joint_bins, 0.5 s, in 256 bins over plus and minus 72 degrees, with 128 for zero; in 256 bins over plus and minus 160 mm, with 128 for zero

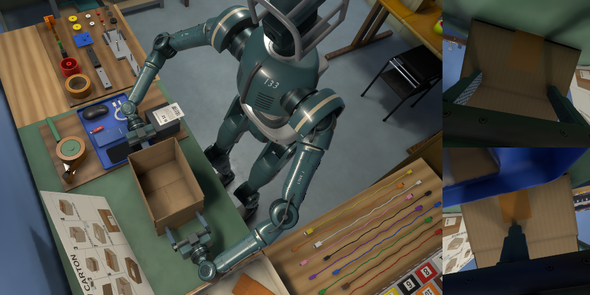R joints 37 45 -64 76 142 -51 76, 471 -120 80, 12 94 -31, -99 12 -1, 0. L joints 52 31 -70 37 144 -86 67, 512 172 87, -14 -95 -28, 99 -13 -4, 110. Torso joints 470. Base. Camera 708 456 1268, -36 -34 -87, -80 59 11

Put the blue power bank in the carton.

142 139 126 123 112 101 121 112 144 133 123 120 109 106 108 255 128 128 128 128
